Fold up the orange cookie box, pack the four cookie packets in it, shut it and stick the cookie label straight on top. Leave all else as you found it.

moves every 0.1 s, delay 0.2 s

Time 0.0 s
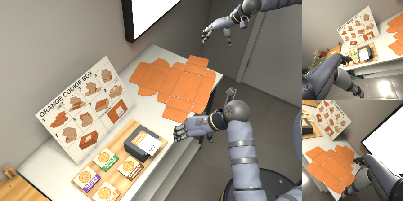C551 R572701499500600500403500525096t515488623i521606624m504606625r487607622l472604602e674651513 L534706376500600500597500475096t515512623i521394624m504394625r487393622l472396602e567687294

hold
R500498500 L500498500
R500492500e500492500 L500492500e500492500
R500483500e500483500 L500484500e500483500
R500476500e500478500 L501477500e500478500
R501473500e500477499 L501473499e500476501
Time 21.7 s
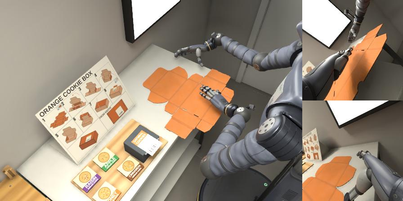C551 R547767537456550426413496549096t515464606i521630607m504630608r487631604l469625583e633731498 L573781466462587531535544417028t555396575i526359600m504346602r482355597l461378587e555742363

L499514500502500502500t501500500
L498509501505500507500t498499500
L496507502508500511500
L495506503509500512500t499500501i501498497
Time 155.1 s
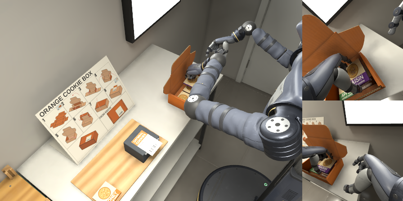C551 R580747525466576445414500552047t515504624i515589625m506544574r490540566l479539560e675733490 L552760494500600500583499444055t514501625i515406626m506455563r490457556l478458550e539704406

L501519499
L500514499t501495501i500505501
L500508500t500498500i500502500
Lt500501500i500499500
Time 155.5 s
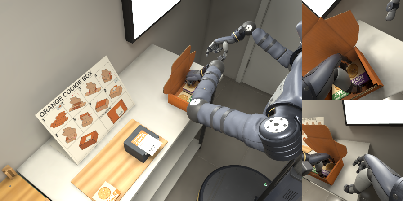C551 R580747525466576445414500552047t515504624i515589625m506544574r490540566l479539560e675733490 L552770494500600500583499444055t514501625i515406626m506455563r490457556l478458550e542708406

Lt500502500i500498500
Lt500502500i500498500
hold
hold
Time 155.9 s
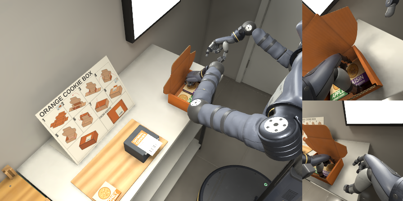C551 R580747525466576445414500552047t515504624i515589625m506544574r490540566l479539560e675733490 L552771494500600500583499444058t515503625i515403626m506455563r490457556l478458550e543709405

Lt500502500m500501503r500502502l500501502
Li500498500m500501507r500501504l500501503
Lt500502500m500501509r500503505l501502506
Lr500501506l501501503
Lm500500505r500500504
Lr500500504l501501503
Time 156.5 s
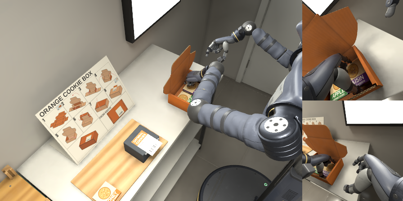C551 R580747525466576445414500552047t515504624i515589625m506544574r490540566l479539560e675733490 L552771494500600500583500444061t515505625i515401626m506457569r490459559l478459554e543709405

L500497499i500499500r500500502
L500481500r500500502
L500464499r500500501l500500502
L501455494r500500501
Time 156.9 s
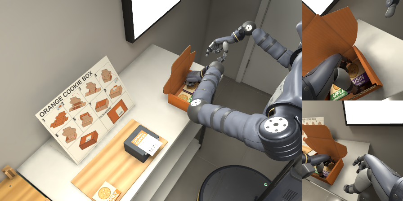C551 R580747525466576445414500552047t515504624i515589625m506544574r490540566l479539560e675733490 L552771494500600500583500444062t515506625i515401626m506457574r490460565l479461558e542709405

L501456486t500499500
L494467470t500495501i500503501m500500499r500500499l500500499
L483480454t500502500i500498500m500500501r500500501l500500501e467496464
L475491445e465499453
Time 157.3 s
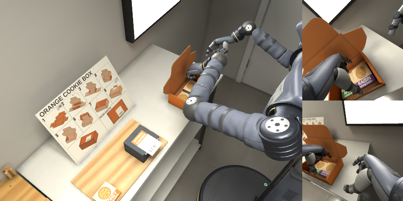C551 R581747525466576445414500552047t515504624i515589625m506544574r490540566l479539560e675733490 L552754491500600500583500444061t515505625i515401626m506457574r490460566l479461559e537704404

L472496443m500500501r500500501l500500501e468500448
L471498442e472500444
L471499443i500497499e475497441
L472499443e479494439
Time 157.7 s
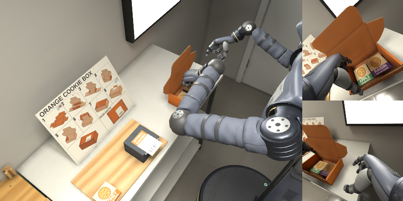C551 R580747525466576445414500552047t515504624i515589625m506544574r490540566l479539560e675733490 L543748470500600500583500444063t514507625i515401626m506457575r490460567l478461560e523703386

L471499443t500501500e484491437
L470498444e489489435
L469499444e495487433
L467499446e500484433
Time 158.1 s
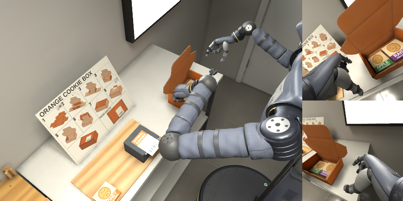C551 R580747525466576444414500552047t515504624i515589625m506544574r490540566l479539560e675733490 L531747446500600500583500444063t514507624i515401626m506457575r490460567l478461560e514701359

L465500448i500497499e506482436
L463501450e510478438
L460501451
L458501452
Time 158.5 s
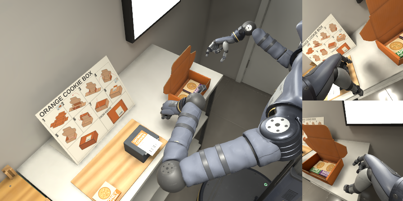C551 R580747525466576445414500552047t515504624i515589625m506544574r490540566l479539560e675733490 L516746423501600500583499444064t514508624i515401626m506457575r490460567l478461560e513694331

L458501452
L458501453500500501500
L458501453
L458502453
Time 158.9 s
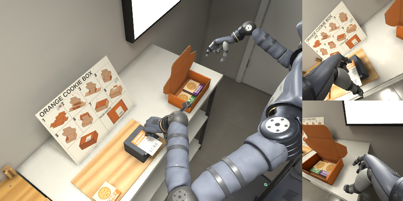C551 R580747525466576445414500552047t515504624i515589625m506544574r490540566l479539560e675733490 L497747399501600500583499444064t514508624i515401626m506457575r490460567l478461560e523683304

L458501453
L458501453
L458502454
L458502454
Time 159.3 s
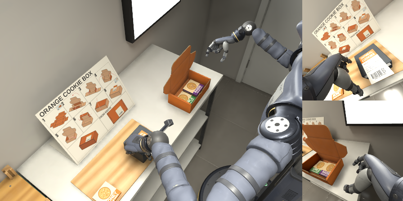C551 R580747525466576445414500552047t515504624i515589625m506544574r490540566l479539560e675733490 L481748382500600500583500444064t514508624i515401626m506457575r490460567l478461560e529678295

L458503453
L459508454
L463516459
L476532473e490506510
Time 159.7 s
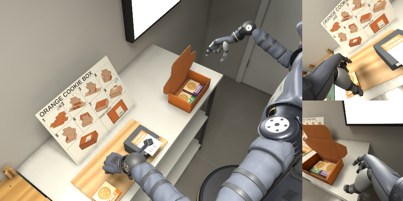C551 R580747525466576445414500552047t515504624i515589625m506544574r490540566l479539560e675733490 L460749359500600500583500444064t514508624i515400626m506457575r490460567l478461560e533675291

L489543488e490511512
L497530497
L501512499499500500500
hold
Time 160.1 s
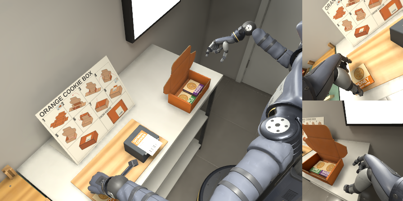C551 R580747525466576445414500552047t515504624i515589625m506544574r490540566l479539560e675733490 L451760349500600500583500444064t514508624i515400626m506457575r490460567l478461560e530678294

hold
hold
hold
L500511501
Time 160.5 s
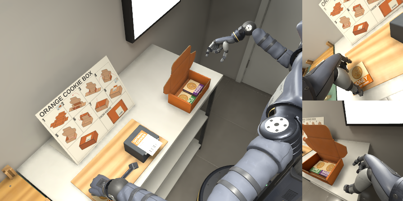C551 R581747525466576445414500552047t515504624i515589625m506544574r490540566l479539560e675733490 L451763349500600500583500444064t514508624i515400626m506457575r490460567l478461560e529679295

L500520501t500499500i500498499
L500522501i500499500
L500517500
L500510500
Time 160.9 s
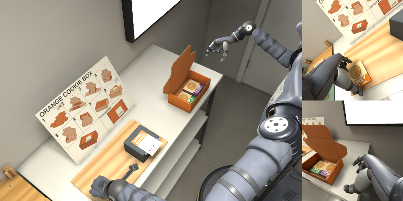C551 R581747525466576445414500552047t515504624i515589625m506544574r490540566l479539560e675733490 L451769349500600500583500444063t515507624i515401626m506457575r490460567l478461560e528682297

hold
hold
Lt500497500i500503500
Lt500496501i500503501m500500499r500500499l501500499
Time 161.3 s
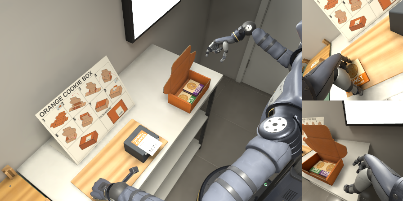C551 R580747525466576445414500552047t515504624i515589625m506544574r490540566l479539560e675733490 L451773349500600500583500444064t515507624i515399625m506457575r490460567l478461560e528683298

Lt500498500i500502500l501500500
Lt500497501i500503501l500500499
Lt500493501i500508501m500500498r500500498l500500498
Lt500491501i500506501m500500497r500500497
Lm500500497r500500497l501499497
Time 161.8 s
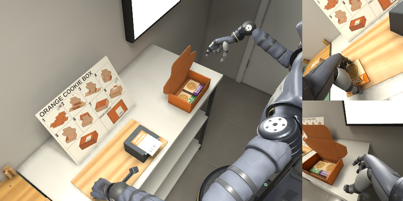C551 R580747525466576445414500552047t515504624i515589625m506544574r490540566l479539560e675733490 L451772349500600500583500444058t515504625i515405627m506457574r490460566l479461559e528683298

Lm500500497r500500497
Lt501492501m500500497r500500497l501499498
Lm500500497r500500497l500500498
Lm500500497r500500497l500500498
hold
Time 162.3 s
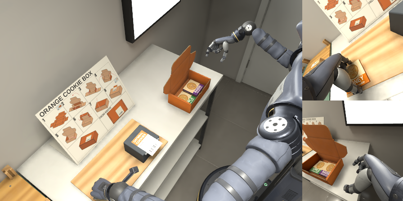C551 R580747525466576445414500552047t515504624i515589625m506544574r490540566l479539560e675733490 L451772349500600500583500444056t515503625i515407627m506457569r490460562l479460556e528683298

Lt500492501m500500497r500499497l500499498
hold
hold
L500478500m500499498r499499499l500499498
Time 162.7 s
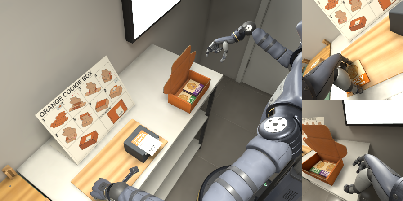C551 R580747525466576445414500552047t515504624i515589625m506544574r490540566l479539560e675733490 L451772349500600500583500444056t515503625i515407627m506456565r490459558l479459553e528683298

L501456500
L502445503
L508449508m500499499r500499499
L517461520
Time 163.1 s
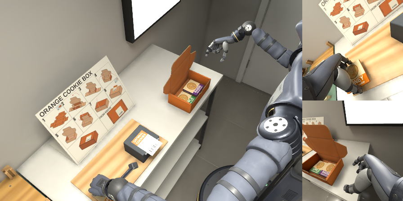C551 R580747525466576445414500552047t515504624i515589625m506544574r490540566l479539560e675733490 L451761349500600499583500444056t515503625i515407627m506456563r490458557l478458551e530680295

L527476531
L533489538
L536496541
L538500542
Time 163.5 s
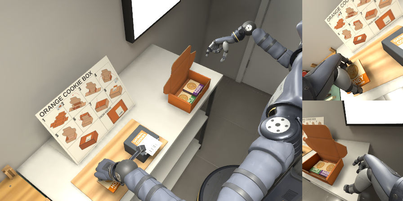C551 R580747525466576445414500552047t515504624i515589625m506544574r490540566l479539560e675733490 L460746359500600499583500444057t515503625i515407627m506455563r490458556l478458551e533674290

L538501542e491504509
L537500541e489506512
L536500541e487509515
L537501541e485512519
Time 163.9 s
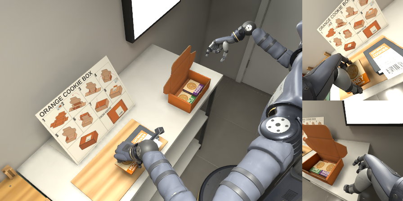C551 R580747525466576445414500552047t515504624i515589625m506544574r490540566l479539560e675733490 L476746377500600499583500444057t515503625i515407627m506455563r490458556l478458551e531676293

L537500541e483513523
L537500541e482514527
L537500541e481515532
L537500541
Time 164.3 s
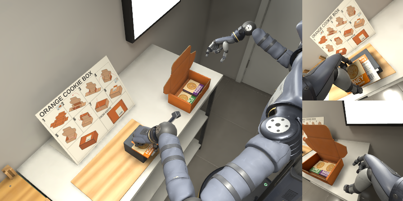C551 R580747525466576445414500552047t515504624i515589625m506544574r490540566l479539560e675733490 L492746394500600499583500444057t515503625i515407627m506455563r490458556l478458551e525680300

L537500542
L536500542
L535501543
L534501544e489518554
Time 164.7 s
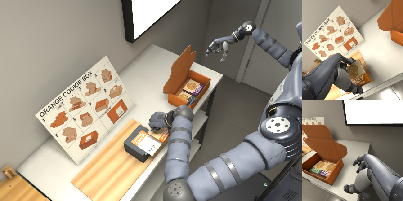C551 R580747525466576445414500552047t515504624i515589625m506544574r490540566l479539560e675733490 L508746412500600499583500444057t515503625i515407627m506455563r490458556l478458551e517688316

L531501545e492515557
L528502547e496514558
L526503549e501513558
L525503550501500500500e506512557
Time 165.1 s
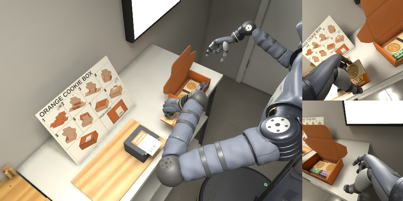C551 R580747525466576445414500552047t515504624i515589625m506544574r490540566l479539560e675733490 L522747431500600499583499444057t515503625i515407627m506455563r490458556l478458551e512696339

L524503550e510509556
L523504549e513507554
L521503550e516505552
L520505549e519505549
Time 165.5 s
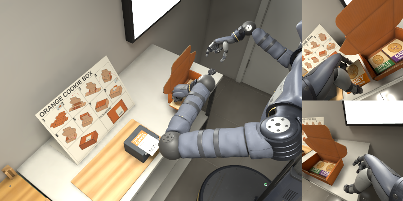C551 R580747525466576445414500552047t515504624i515589625m506544574r490540566l479539560e675733490 L532748453500600500583500444057t515503625i515407627m506455563r490458556l478458551e515701364

L517508546e521504544
L507516533t499491501i500502500r500499500
L497522519
L495516506
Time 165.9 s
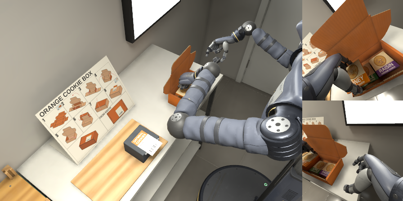C551 R581747525466576445414500552047t515504624i515589625m506544574r490540566l479539560e675733490 L540751473500600499583500444057t515503625i515407627m506455563r490458556l478458551e523703385

L497506500
hold
hold
R489499498 L501512500
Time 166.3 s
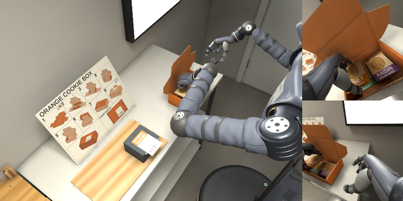C551 R580747525466576445414500552047t515504624i515589625m506544574r490540566l479539560e675733490 L539757476500600500583500444057t514503625i515407627m506455563r490457556l478458551e526705388

R478498496 L501524499
R473498498499500500500 L501527498
R474497501498499501500 L500523499e504507499
R476494505496498502500 L501519500t501491501
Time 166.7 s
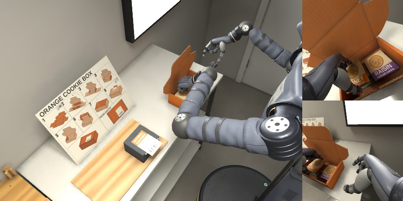C551 R575747524466576444414500552047t515504624i515589625m506544574r490540566l479539560e672733491 L539763476500600500583500444057t514503625i515407627m506455563r490457556l478458551e527708388

R478493508495498503500 L501514500t501494501i500501500
R482495503496499503500 L501508500t500498500
R486497495498499502500 Lt500501500i500499500
R489498488 L500500499t500501500i500498499
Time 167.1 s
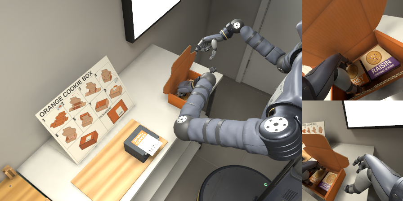C551 R564744527466571439413500549047t515504624i515589625m506544574r490540566l479539560e662733495 L539771476500600500583500444057t514503625i515407627m506455563r490457556l478458551e529711387

R492499487
R496500492
R498500497
Li500497499
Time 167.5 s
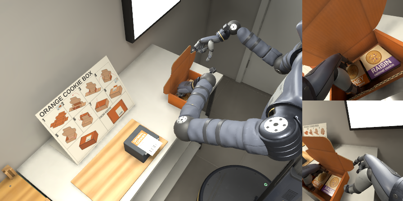C551 R560744522465570438413500549047t515504624i515589625m506544574r490540566l479539560e659734495 L539771476500600500583500444060t514506624i515407627m506455563r490457556l478458551e529711387

Lt499498501i500496499
Lt499499501i500495499
Li500495499
Li500495499
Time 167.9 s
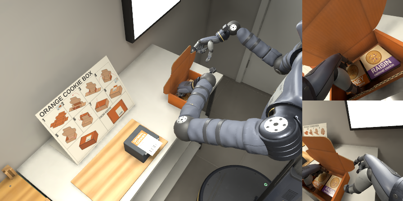C551 R560744522465570438413500549047t515504624i515589625m506544574r490540566l479539560e659734495 L539771476500600500583500444061t514506625i515406627m506455563r490457556l478458551e529711387

L499500501i500501500
L499497501
L500481500
R501499500 L500464499500500499500t501502499m500501502r500501501l500501501
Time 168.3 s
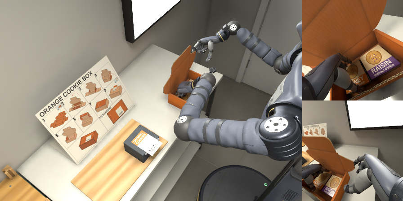C551 R560744522465570438413500549047t515504624i515589625m506544574r490540566l479539560e659734495 L539771476500600500583500444061t513505625i515403626m506455563r490457556l478458551e529711387

R501499500 L497459495503500497500t501503499i500497499m500501505r500500503e485484491
L495464489507500495500t501501500i500496499m500502511r500503510l501503509e482488479
L491475482512500492500t501500500i500496499m500500507r500502506l501502506e481497464
L489486477515499490500t501495500i500502499m500500506r500502506l501501506
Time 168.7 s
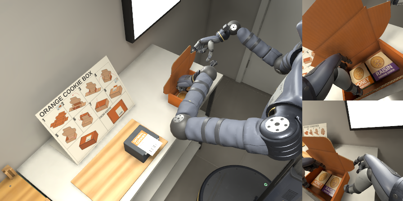C551 R560744522465570438413500549047t515504624i515589625m506544574r490540566l479539560e659734495 L539757475503600503583500444062t514507624i515403626m506456566r490457558l478459552e525707386

L487496474515499490500t500496501i500504501r500500502
L488501476513499491500t500489502i500512502m500500499r500500499l500499500
L491509482508500494500t500497500i500503500m500500501r500500501l500500501
L495516490503500498500t500500499i500500499
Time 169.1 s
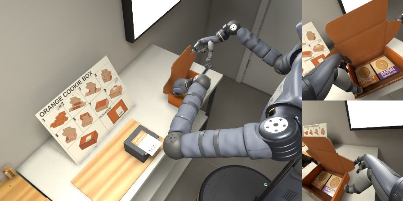C551 R560744522465570438413500549047t515504624i515589625m506544574r490540566l479539560e659734495 L534752466516596524583500445058t515503625i515404626m506456573r490460565l479461559e519708368

L497518496t500503498i500496498
R501500500 L499517498t500502500i500499500
R506498496500499500500 L499511498t500488501i500512501m500500498r500500498l500500499e501501499
R512496491501498500500 Lt500480501i501518501m500500497r500500497l501500497
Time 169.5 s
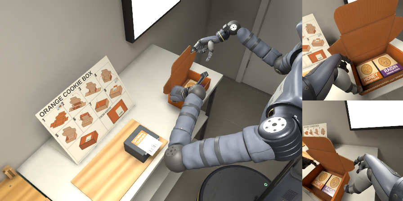C551 R560744522465570438413500549047t515504624i515589625m506544574r490540566l479539560e659734495 L532757462519594529583500445055t515502624i515408625m506456574r490460566l479461560e519711357

R514499489502497501500 Lt500477500i501523500m500500497
R515502488502496501500 Lt500470499i501530498m500500497r500500497l501499497
R514504483503495501500 L499510500t501469498i501529497m500500497r500500497l501500497
R512506478505494502500 Lt501472499i501524498m500500497
